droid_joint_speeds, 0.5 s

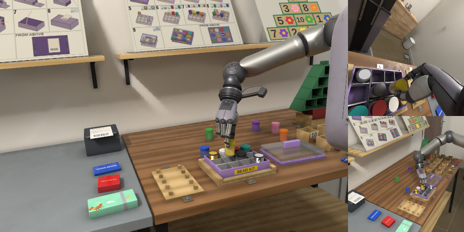R joints 101 40 63 95 -43 -61 -86, 432 -46 91, 0 0 -100, -50 87 0, 15, tips 12 19 105, 12 57 106, 6 37 55, -8 35 48. Torso joints 765. Base. Camera -98 452 367, 83 -50 -26, -53 -84 -7

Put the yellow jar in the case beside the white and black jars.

[-0.12, -0.05, -0.05, -0.07, -0.02, 0.10, -0.09, 0.99, 0.001, -0.002, 0.002, 0.000, 0.002, 0.001, 0.000, 0.000, 0.000, 0.000, 0.000, 0.000, 0.000, 0.000, 0.000, 0.000]
